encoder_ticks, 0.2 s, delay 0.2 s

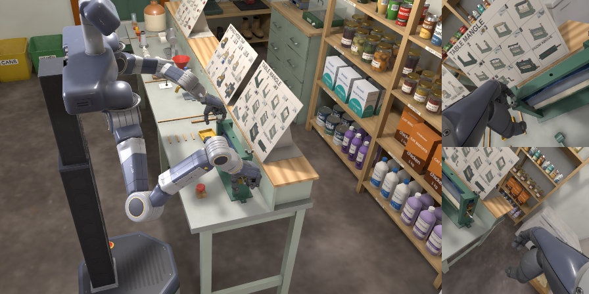R joints 82 55 -46 97 67 -95 -22, 430 -442 322, 0 0 -100, 97 26 0, 40, tips 15 20 124, 23 74 125, 6 75 125, -10 40 66, -21 39 59. L joints 28 65 -84 108 31 -96 76, 480 66 251, 0 1 -100, -99 -11 0, 37, tips 15 -13 124, 13 -86 125, 7 -44 74, -10 -40 66, -21 -39 59. Torso joints 694. Base. Camera 48 -1355 1243, 25 75 -61, 96 -29 2
2978,2669,1523,3156,2807,963,1797,40,15,20,124,23,74,125,6,75,125,-10,40,66,-21,39,59,2367,2790,1090,3274,2397,961,2916,37,15,-13,124,13,-86,125,7,-44,74,-10,-40,66,-21,-39,59,694,0,0,2048

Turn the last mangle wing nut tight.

2980,2669,1523,3158,2808,962,1798,40,15,20,124,23,75,125,6,75,125,-10,40,66,-22,39,59,2366,2780,1079,3319,2386,922,2949,33,15,-14,124,16,-79,126,6,-44,74,-10,-40,66,-21,-39,59,694,0,0,2048
